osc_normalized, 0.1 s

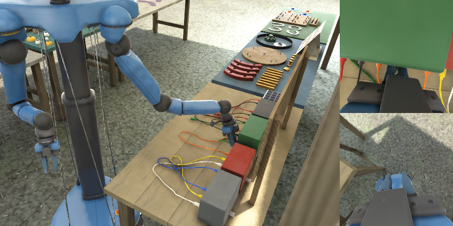R 310 -137 117, 40 -1 -91, -1 -100 0, 30. L 269 781 60, 27 27 -92, 71 -71 0, 12. Base. Camera 1328 99 1079, -79 23 -57, 26 96 4

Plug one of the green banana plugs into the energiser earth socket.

[0.000, 0.000, 0.000, 0.000, 0.000, 0.000, 0.36, 0.000, 0.000, 0.000, 0.000, 0.000, 0.000, 0.35, -0.001, -0.002, 0.001]
